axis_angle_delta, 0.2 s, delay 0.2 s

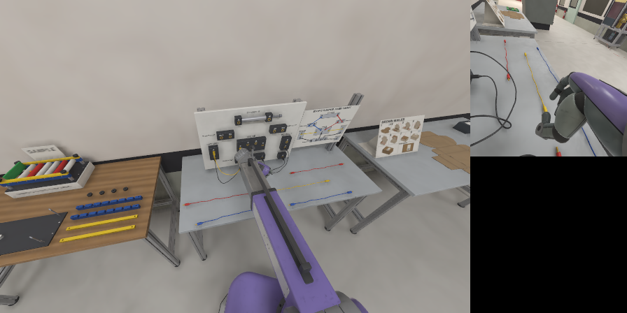R 694 146 166, 41 -10 -91, -27 -96 -2, 12, tips 17 26 104, 17 69 105, 6 36 87, -9 32 78, -18 32 71. Base. Camera 36 190 920, 70 15 -70, 21 -98 0

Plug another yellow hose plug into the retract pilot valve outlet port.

position: 1.5 -10.3 -3.1; rotation: -0.06 -0.02 -1.00 13.4; gripper: 1.1; thumb: 0.0 0.0 0.0; index: 0.0 0.1 0.0; middle: 0.0 0.0 -0.1; ring: 0.0 0.0 -0.1; little: 0.0 0.0 0.1
base: 0.0 0.0 0.0
